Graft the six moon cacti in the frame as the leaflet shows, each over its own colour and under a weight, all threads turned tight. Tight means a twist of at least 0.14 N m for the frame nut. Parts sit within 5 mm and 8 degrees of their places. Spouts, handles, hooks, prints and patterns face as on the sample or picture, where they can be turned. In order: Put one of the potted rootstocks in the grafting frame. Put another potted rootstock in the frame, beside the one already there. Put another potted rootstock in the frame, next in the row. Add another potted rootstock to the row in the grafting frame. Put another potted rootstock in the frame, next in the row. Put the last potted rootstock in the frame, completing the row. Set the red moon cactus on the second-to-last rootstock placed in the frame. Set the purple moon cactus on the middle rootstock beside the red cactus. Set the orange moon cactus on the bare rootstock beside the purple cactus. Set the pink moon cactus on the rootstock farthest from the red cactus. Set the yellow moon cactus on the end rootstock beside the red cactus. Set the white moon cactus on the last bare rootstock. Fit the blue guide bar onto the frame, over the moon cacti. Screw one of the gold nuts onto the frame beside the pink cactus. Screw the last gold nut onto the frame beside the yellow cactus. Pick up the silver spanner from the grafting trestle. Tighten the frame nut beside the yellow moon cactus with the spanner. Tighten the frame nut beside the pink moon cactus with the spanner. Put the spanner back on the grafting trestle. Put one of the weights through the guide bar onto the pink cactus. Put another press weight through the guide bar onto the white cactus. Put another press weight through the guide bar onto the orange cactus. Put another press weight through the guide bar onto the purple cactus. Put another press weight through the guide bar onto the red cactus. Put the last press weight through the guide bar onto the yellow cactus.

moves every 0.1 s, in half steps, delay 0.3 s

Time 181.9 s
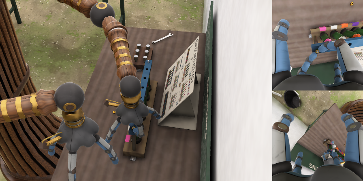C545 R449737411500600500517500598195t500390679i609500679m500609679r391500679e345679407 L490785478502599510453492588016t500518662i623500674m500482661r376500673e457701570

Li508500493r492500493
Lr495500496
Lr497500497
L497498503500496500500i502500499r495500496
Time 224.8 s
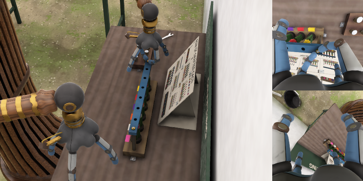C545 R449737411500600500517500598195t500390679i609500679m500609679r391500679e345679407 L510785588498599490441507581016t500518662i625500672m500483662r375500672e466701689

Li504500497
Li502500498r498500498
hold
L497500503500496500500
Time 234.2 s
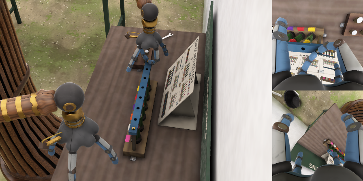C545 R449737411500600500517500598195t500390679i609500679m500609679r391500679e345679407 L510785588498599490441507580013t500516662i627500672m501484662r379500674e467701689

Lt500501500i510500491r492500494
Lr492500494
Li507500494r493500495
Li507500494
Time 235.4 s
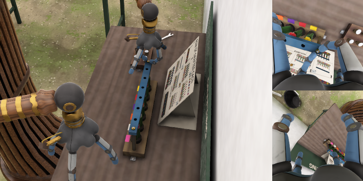C545 R449737411500600500517500598195t500390679i609500679m500609679r391500679e345679407 L510785588498599490413504549018t500519662i643500660m501481663r355500659e466703690

L499498501502408510500
L497498503502408510500i503500497
L497500503500408508500
L499500501502408507500e498520496
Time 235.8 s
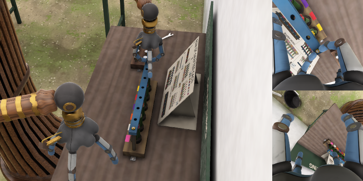C545 R449737411500600500517500598195t500390679i609500679m500609679r391500679e345679407 L510785588498599490401497489018t500519662i642500661m501481663r355500659e466705689

L499498501502408510500i503500497
L499498501502410510500
L497498503502410510500i503500497
L497500503500408508500i506500495
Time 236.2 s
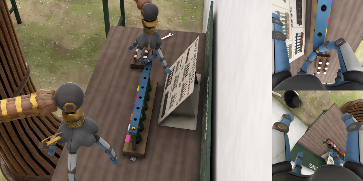C545 R449737411500600500517500598195t500390679i609500679m500609679r391500679e345679407 L510785588498599490439491421018t500519662i641500662m501481663r355500659e465709689

L497500503502408507500e498524493
L497498503503408508500i505500496
L499498501502408510500i503500497
L499500501502410510500
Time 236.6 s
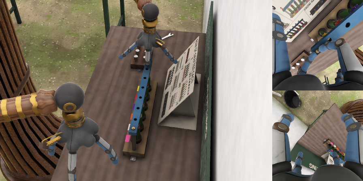C545 R449737411500600500517500598195t500390679i609500679m500609679r391500679e345679407 L510785588498599490497490401018t500519662i640500663m501481663r355500659e465710689

L497500503502410510500
L499498501502408510500
L499498501500408508500e497524492
L497500503503406508500
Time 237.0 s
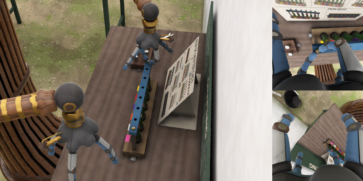C545 R449737411500600500517500598195t500390679i609500679m500609679r391500679e345679407 L510785588497599490569495428018t500519662i645500658m501481663r355500659e464715689

L497500503503406508500
L499498501502404510500
L497498503502404510500e496528490
L497500503502412510500
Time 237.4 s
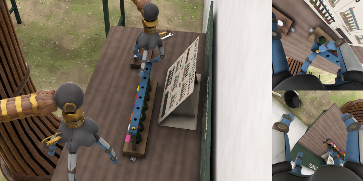C545 R449737411500600500517500598195t500390679i609500679m500609679r391500679e345679407 L510785588498599490598500482018t500519662i646500657m501481663r355500659e463719689

L499500501502424507500
L500498503502450504500
hold
L497498503500498500500
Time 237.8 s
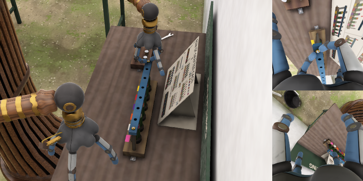C545 R449737411500600500517500598195t500390679i609500679m500609679r391500679e345679407 L510785588498599489586507551018t500519662i646500657m501481663r355500659e462724688

Lt500499500m499501500
L499500501t500496500m499505500
L499500501t500496500
Lt500496501m500505500
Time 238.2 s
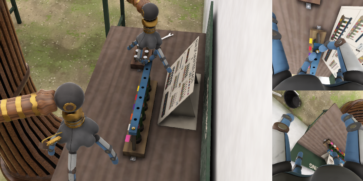C545 R449737411500600500517500598195t500390679i609500679m500609679r391500679e345679407 L510785588498599490572508569018t500519662i646500657m500481663r355500659e461725687

Lt500499499i499500501m500502498
Lt500498498i494500505m500504496r502500502
Li493500506r507500505
Lt500498499i492500506m500505497r509500507
Li492500506r508500506
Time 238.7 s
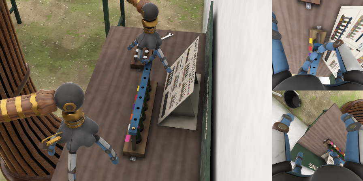C545 R449737411500600500517500598195t500390679i609500679m500609679r391500679e345679407 L510785588498599490572508569010t500515663i646500658m500486663r355500659e461725687

Li492500506r508500506
Li492500505r508500505
Li492500505r508500505
L497500503499522499500i492500505r506500504
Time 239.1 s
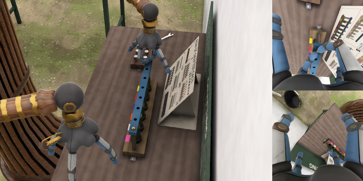C545 R449737411500600500517500598195t500390679i609500679m500609679r391500679e345679407 L510785588498599490572508569009t500514662i637500665m500486662r364500665e461725687

L497500503498554496500i492500504r506500504
L499500501498576493500
L499498501498590490500i496500502m501505497r502500501
L500498503497596489500
